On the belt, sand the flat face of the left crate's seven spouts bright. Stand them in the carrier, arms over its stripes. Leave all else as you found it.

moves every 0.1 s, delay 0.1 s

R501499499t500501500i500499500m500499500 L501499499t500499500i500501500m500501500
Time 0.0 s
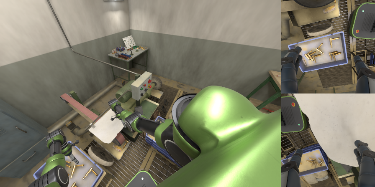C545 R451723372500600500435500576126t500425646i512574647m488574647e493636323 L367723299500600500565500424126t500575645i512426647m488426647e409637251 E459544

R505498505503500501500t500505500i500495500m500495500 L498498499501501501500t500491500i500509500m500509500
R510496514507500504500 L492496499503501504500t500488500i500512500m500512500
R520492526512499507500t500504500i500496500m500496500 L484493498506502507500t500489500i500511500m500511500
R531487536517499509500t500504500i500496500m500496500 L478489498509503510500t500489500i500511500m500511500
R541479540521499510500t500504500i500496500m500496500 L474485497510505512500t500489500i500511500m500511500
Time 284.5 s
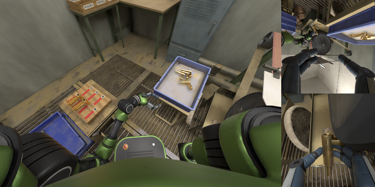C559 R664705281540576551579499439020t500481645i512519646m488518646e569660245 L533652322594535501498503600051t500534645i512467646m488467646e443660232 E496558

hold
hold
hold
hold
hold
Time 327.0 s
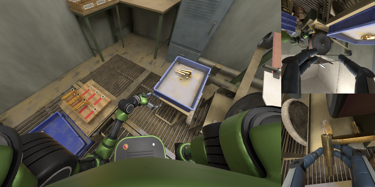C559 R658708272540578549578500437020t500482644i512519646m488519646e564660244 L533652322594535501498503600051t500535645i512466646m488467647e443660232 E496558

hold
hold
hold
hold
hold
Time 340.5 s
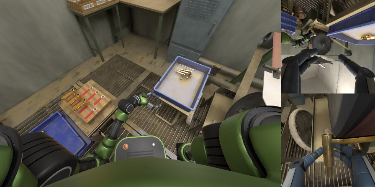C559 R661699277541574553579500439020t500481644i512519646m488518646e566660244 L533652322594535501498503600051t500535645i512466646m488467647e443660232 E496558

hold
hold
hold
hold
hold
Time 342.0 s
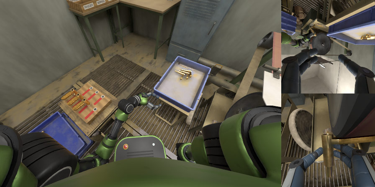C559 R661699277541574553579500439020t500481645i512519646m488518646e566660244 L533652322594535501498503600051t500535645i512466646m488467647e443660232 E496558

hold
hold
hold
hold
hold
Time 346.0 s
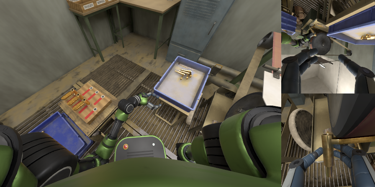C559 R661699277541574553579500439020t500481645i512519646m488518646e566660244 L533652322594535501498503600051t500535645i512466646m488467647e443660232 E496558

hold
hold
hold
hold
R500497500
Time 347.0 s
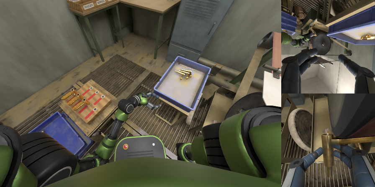C559 R661700278541574553579500439020t500481645i512519646m488518646e566660244 L533652322594535501498503600051t500535645i512466646m488467647e443660232 E496558

R503503504
R503503504
R504503504
R504503504
R503503505
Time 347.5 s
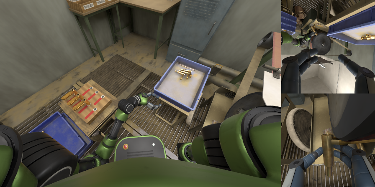C559 R663703280541574553579500439020t500481645i512519646m488518646e567660244 L533652322594535501498503600051t500535645i512466646m488467647e443660232 E496558

R503503505
R503502504
R502500503
R501498501
hold
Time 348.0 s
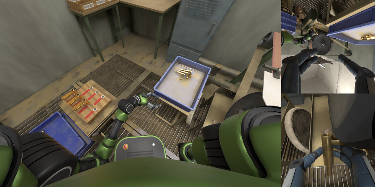C559 R664705281541574553579500439020t500481645i512519646m488518646e569660244 L533652322594535501498503600051t500535645i512466646m488467647e443660232 E496558

hold
hold
hold
hold
hold
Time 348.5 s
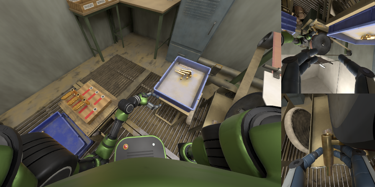C559 R664706281541574553579500439020t500481645i512519646m488518646e569660244 L533652322594535501498503600051t500535645i512466646m488467647e443660232 E496558

hold
hold
hold
hold
R500496500
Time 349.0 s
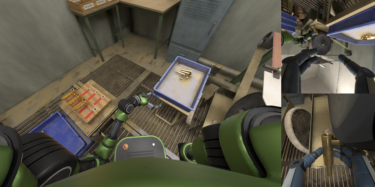C559 R664706281541574553579500439020t500481645i512519646m488518646e569660244 L533652322594535501498503600051t500535645i512466646m488467647e443660232 E496558

R500497500
hold
hold
hold
hold
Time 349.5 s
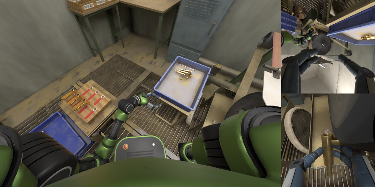C559 R664706282541574553579500439020t500481645i512519646m488518646e569660244 L533652322594535501498503600051t500535645i512466646m488467647e443660232 E496558

hold
hold
hold
hold
hold
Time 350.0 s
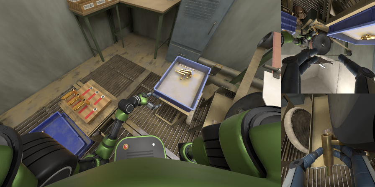C559 R664706282541574553579500439020t500481645i512519646m488518646e569660244 L533652322594535501498503600051t500535645i512466646m488467647e443660232 E496558

hold
hold
hold
R499497499
hold
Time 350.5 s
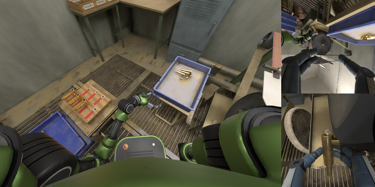C559 R664706282541574553579500439020t500481645i512519646m488518646e569660244 L533652322594535501498503600051t500535645i512466646m488467647e443660232 E496558

hold
hold
hold
hold
hold
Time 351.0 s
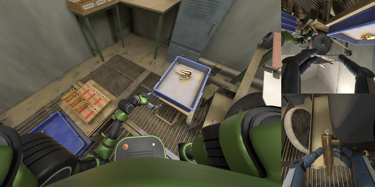C559 R664706282541574553579500439020t500481645i512519646m488518646e569660244 L533652322594535501498503600051t500535645i512466646m488467647e443660232 E496558

hold
hold
hold
hold
hold
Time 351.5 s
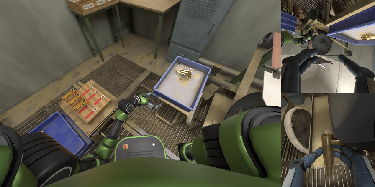C559 R664706282541574553579500439020t500481645i512519646m488518646e569660244 L533652322594535501498503600051t500535645i512466646m488467647e443660232 E496558

hold
hold
hold
hold
hold
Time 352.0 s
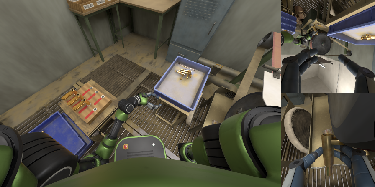C559 R664706282541574553579500439020t500481645i512519646m488518646e569660244 L533652322594535501498503600051t500535645i512466646m488467647e443660232 E496558

hold
hold
hold
hold
hold
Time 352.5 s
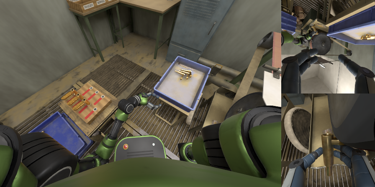C559 R664706282541574553579500439020t500481645i512519646m488518646e569660244 L533652322594535501498503600051t500535645i512466646m488467647e443660232 E496558

hold
hold
hold
hold
hold
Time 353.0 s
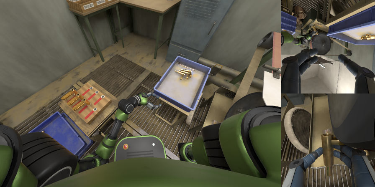C559 R664706282541574553579500439020t500481645i512519646m488518646e569660244 L533652322594535501498503600051t500535645i512466646m488467647e443660232 E496558

hold
hold
hold
hold
hold
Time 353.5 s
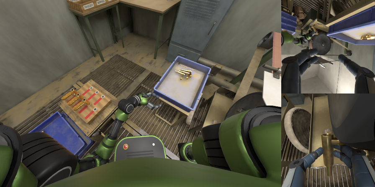C559 R664706282541574553579500439020t500481645i512519646m488518646e569660244 L533652322594535501498503600051t500535645i512466646m488467647e443660232 E496558

hold
hold
hold
hold
hold
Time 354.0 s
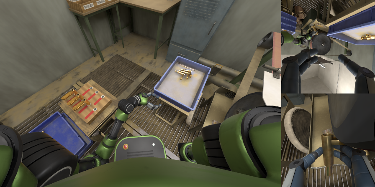C559 R664706282541574553579500439020t500481645i512519646m488518646e569660244 L533652322594535501498503600051t500535645i512466646m488467647e443660232 E496558

hold
hold
hold
hold
R500496499
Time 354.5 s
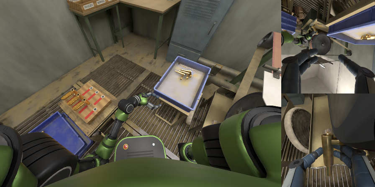C559 R664706282541574553579500439020t500481645i512519646m488518646e569660244 L533652322594535501498503600051t500535645i512466646m488467647e443660232 E496558

hold
hold
hold
R499496500
hold
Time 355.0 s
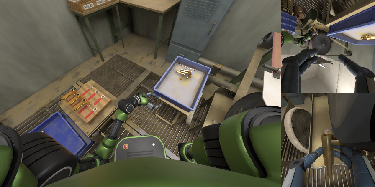C559 R664706281541574553579500439020t500481645i512519646m488518646e569660244 L533652322594535501498503600051t500535645i512466646m488467647e443660232 E496558

hold
hold
hold
hold
hold
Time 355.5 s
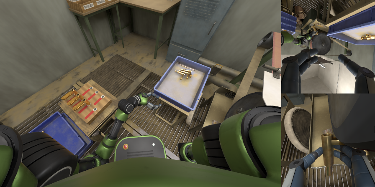C559 R664706282541574553579500439020t500481645i512519646m488518646e569660244 L533652322594535501498503600051t500535645i512466646m488467647e443660232 E496558

hold
hold
hold
hold
hold
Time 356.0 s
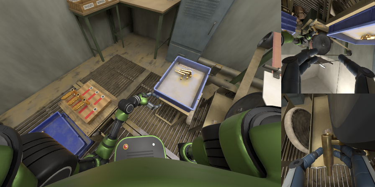C559 R664706282541574553579500439020t500481645i512519646m488518646e569660244 L533652322594535501498503600051t500535645i512466646m488467647e443660232 E496558

hold
hold
hold
hold
hold
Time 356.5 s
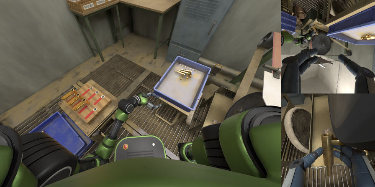C559 R664706282541574553579500439020t500481645i512519646m488518646e569660244 L533652322594535501498503600051t500535645i512466646m488467647e443660232 E496558

hold
hold
hold
hold
hold
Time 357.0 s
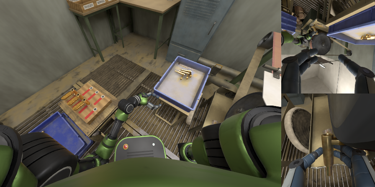C559 R664706282541574553579500439020t500481645i512519646m488518646e569660244 L533652322594535501498503600051t500535645i512466646m488467647e443660232 E496558

hold
hold
hold
hold
hold
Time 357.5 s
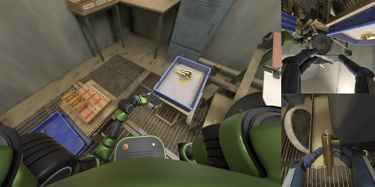C559 R664706282541574553579500439020t500481645i512519646m488518646e569660244 L533652322594535501498503600051t500535645i512466646m488467647e443660232 E496558

hold
hold
hold
hold
hold
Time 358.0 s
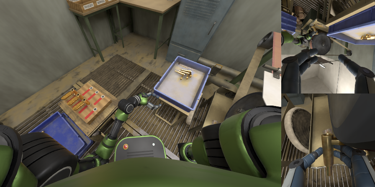C559 R664706282541574553579500439020t500481645i512519646m488518646e569660244 L533652322594535501498503600051t500535645i512466646m488467647e443660232 E496558

hold
R498498497
R497500495
hold
hold
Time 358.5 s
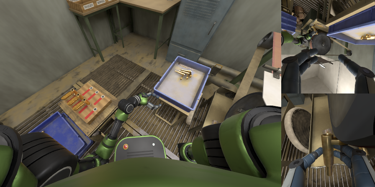C559 R664706281541574553579500439020t500481645i512518646m488518646e569660244 L533652322594535501498503600051t500535645i512466646m488467647e443660232 E496558

hold
hold
hold
hold
hold
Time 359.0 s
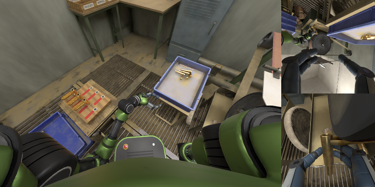C559 R664706281541574553579500439020t500481645i512518645m488517646e568660244 L533652322594535501498503600051t500535645i512466646m488467647e443660232 E496558

R488505496t500524490i500476488m500480492 L498499502502499502500
R476512495t500521492i500478489m500483493 L497498505503498504500
R459515503t500518493i500480490m500485494 L496498508506497506500
R448514514499500499500t500517494i500481491m500486495 L495498509507496508500
R448509521497497496500t500516495i500482492m500487495 L494498510508496510500
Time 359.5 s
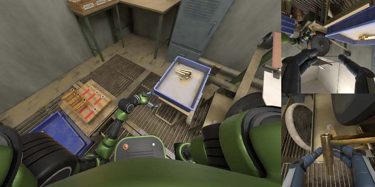C559 R656710280541574553579500439020t500480645i512518645m488518646e563660245 L533652324592539504496500600051t500535645i512466646m488467647e444660232 E496558

R455503522494494492500i500483493m500488496 L493498509508496510500
R470496517491489488500t500516495i500484493 L493498509509495511500
R482492511489486485500m500489496 L492499508509495511500
R491489506488484484500i500485493 L492499507509495511500
R495488504488484483500 L492499506509495510500
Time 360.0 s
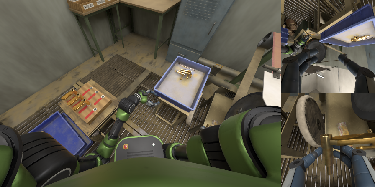C559 R643711287545574550584484448021t500479646i512518645m488517646e547660244 L530652328585550514491488599051t500535645i512466646m488467647e445661234 E496558

R497487504488483483500 L492499506509495510500
R498486504488483483500t500516494i500485494m500490496 L492500505508495510500
R499484504488482483500i500486494 L492500504508495511500
R500483504488482483500 L491500503508495511500
R500482505489482484500 L491500503509495511500
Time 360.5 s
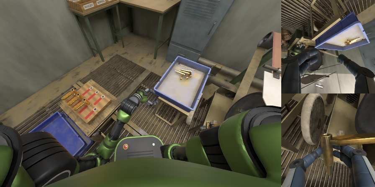C559 R642706289550571549587458473021t500479646i512518645m488517646e545660243 L527652330577559526487475596051t500535645i512466646m488467647e444661234 E496558

R500481506489482484500 L491501502509495511500
R500480507490481484500 L490501502509495511500
R500479508490481484500 L490502501509495510500
R500479509490481484500 L490502501509495510500
R499478511490480485500 L490502501509495510500
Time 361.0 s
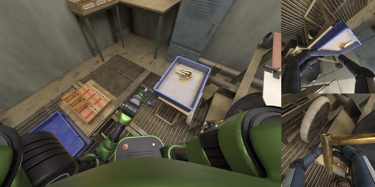C559 R642700292552568552579439501021t500479646i512517645m488517646e544660242 L524653332565566538485462591051t500535645i512466646m488467647e443660233 E496558

R498477512490480485500 L490502501509495511500
R498476513490480485500 L490502502509495511500
R497476514491480485500 L490503502509495511500
R497476516492479486500 L490503502509496510500
R496475518492478486500 L489503503509496510500
